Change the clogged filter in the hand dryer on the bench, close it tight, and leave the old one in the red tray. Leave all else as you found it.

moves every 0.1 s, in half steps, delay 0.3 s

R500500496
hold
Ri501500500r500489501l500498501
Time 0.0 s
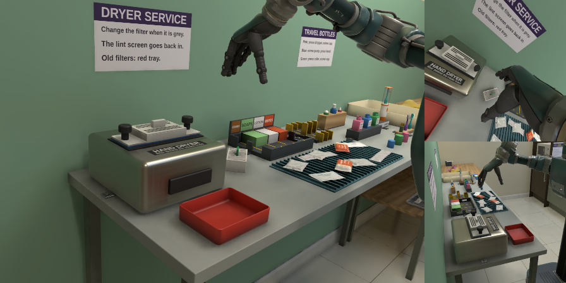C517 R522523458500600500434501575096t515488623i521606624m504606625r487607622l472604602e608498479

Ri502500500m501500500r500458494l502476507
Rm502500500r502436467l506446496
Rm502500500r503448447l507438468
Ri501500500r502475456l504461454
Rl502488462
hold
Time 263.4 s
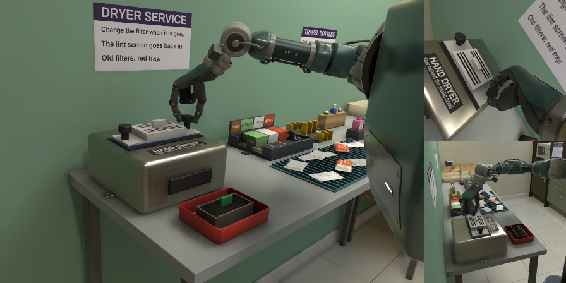C517 R491554471500600500404500530024t515525625i524564626m506564626r490540566l479539559e596514456

Rt501517496i499491498m500495497r500500497l500500498
Rt501517496m500494498
R502498498500504500500i499491497m500493497r500500497l501500497
R502498498500534500500r500500497
R502500496500570502500i498490497l501501498
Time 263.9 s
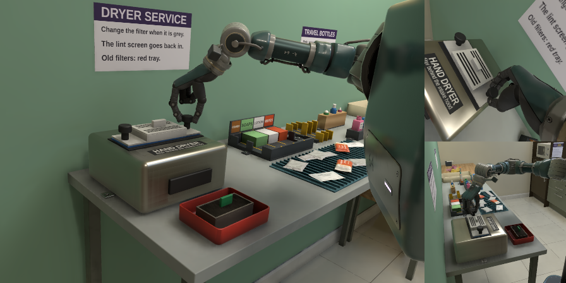C517 R491554471500600500404500530021t515527624i524563626m506562625r490540564l479539558e596514456

R504500496502596502500t502517495r500500497l500500498
R504498496502608502500t503518495m499492497l500500498
R504500498502616502500t504520494i497488496m499490496r500500497l500500498
R502500498500620502500t504520494l500501498
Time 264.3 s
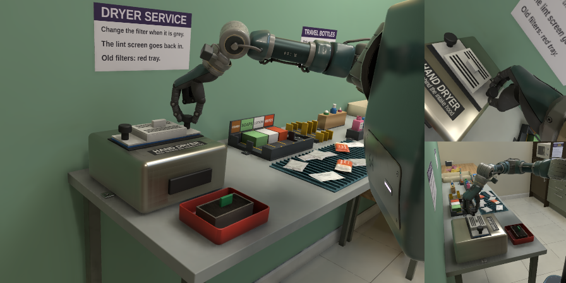C517 R491554471500600500418500557020t514527624i525562625m507562625r490540561l479540555e593512457

R502498498500622502500r500501498l500501498e391460513
R502498498500622500500
R504498496502622500500e392462499
R502500496502618500500t504521494m500492497r499501499l500501499
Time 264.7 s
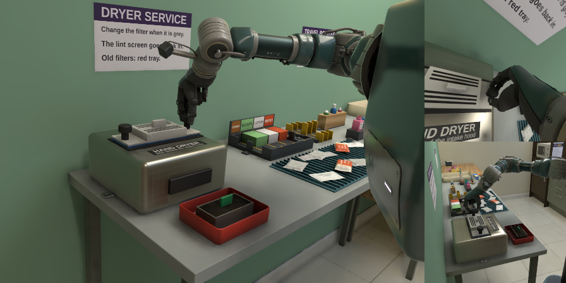C517 R491554471500600499484501599020t514527624i524562626m506562625r490540558l479540553e575506461

R502500496500614500500e409456486
R502500496500616500500e421446481
R502498496500620500500m500491496r500501499e426444477
R502498498500624500500e434462478
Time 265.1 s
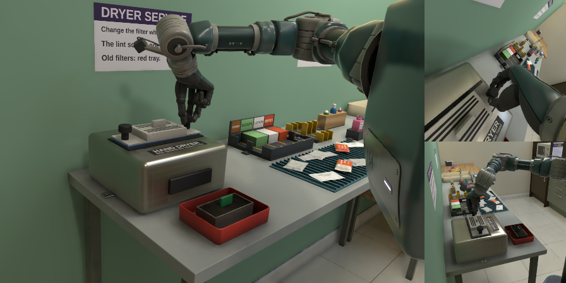C517 R491554470500600500562500578020t514527624i524562626m506562625r490541557l478541551e555499460

R500498498502624500500
R500498498502622500500e469504492
R500498498502622500500
R500498498502622502500
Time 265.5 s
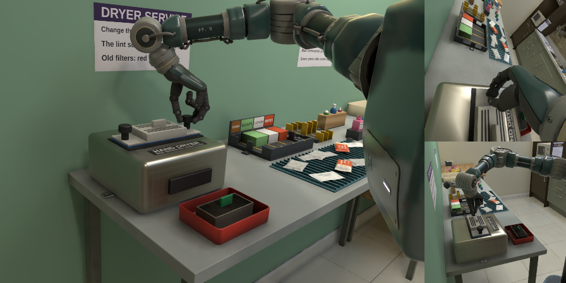C517 R491554470500600500600500495020t514527624i524562626m506562625r490542556l478541551e543490456

R500498500502624502500e531518512
R502498500502624502500
R500498500504624502500t506520494r500501500
R502498500504622504500
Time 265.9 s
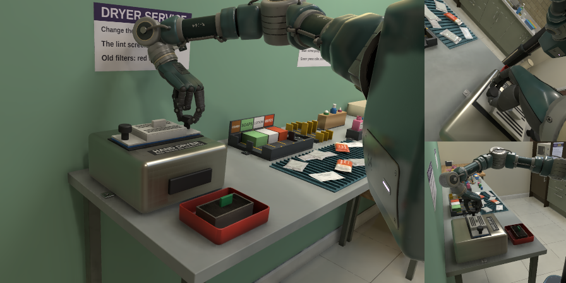C517 R490554470501600500562499422020t514528624i524563626m506562625r490542556l478541551e544493457

R502498500504622504500e615544516
R502498502504624504500
R502498502504624504500
R504498500504622504500
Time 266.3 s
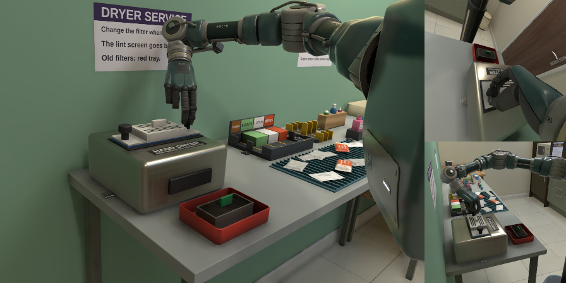C517 R490554471501600500483500402020t516528624i524563626m506562625r490543556l478541551e562499461

R504498500504612504500
R502498498502574504500
R502498498502532504500
hold
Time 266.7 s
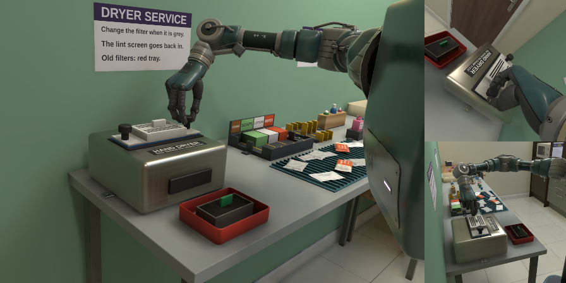C517 R490554471501600499416501446020t516528624i524563626m506562625r490543556l478541551e584510460

Rt502520494i498487496
hold
hold
hold
